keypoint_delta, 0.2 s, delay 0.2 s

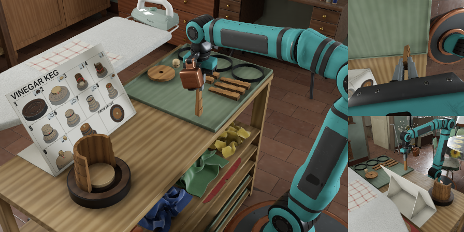R 91 788 1231, 0 100 0, 90 0 -44, 10. Camera 938, 0 60 80, 100 0 0

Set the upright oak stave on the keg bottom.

R463440451511500498490499502
